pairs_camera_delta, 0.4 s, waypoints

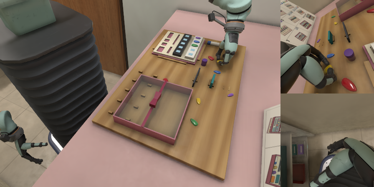R -410 250 738, 89 33 31, -42 85 33, 81, tips 13 -10 103, 18 89 104, 3 90 105. L 300 -116 673, -16 67 73, 0 -74 68, 4, tips 16 -26 90, 15 -48 91, 6 -38 53. Base. Camera 1255, -2 -67 -74

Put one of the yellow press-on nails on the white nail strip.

R: rotation rx=+0.1 ry=+0.0 rz=+0.0 thumb thumb_x=+0 thumb_y=+0 thumb_z=+0 index index_x=+0 index_y=+0 index_z=+0 middle middle_x=+0 middle_y=+0 middle_z=+0 | L: position x=-6 y=-10 z=-5 rotation rx=+0.2 ry=+0.7 rz=+1.6 grip=-4 thumb thumb_x=+0 thumb_y=-5 thumb_z=-2 index index_x=+1 index_y=+5 index_z=-3 middle middle_x=+0 middle_y=+0 middle_z=+0 | base forward=+0 left=+0 turn_left=+0.0
